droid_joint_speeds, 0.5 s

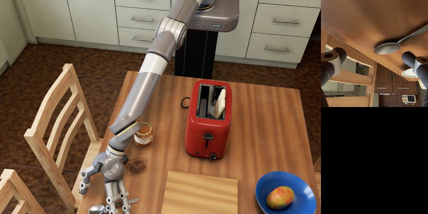R joints 11 88 -11 27 -15 32 -70, 950 -260 805, 54 -31 -78, 51 86 1, 90, tips 0 -57 176, 30 125 157, 0 55 178, -30 122 159. Torso joints 796. Camera 1473 51 1849, -68 -11 -72, -16 99 0

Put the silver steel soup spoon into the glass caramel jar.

[0.00, -0.07, -0.01, 0.15, 0.00, 0.03, 0.03, 0.41, 0.000, 0.000, 0.000, 0.000, 0.000, 0.000, 0.000, 0.000, 0.000, 0.000, 0.000, 0.000, 0.000]
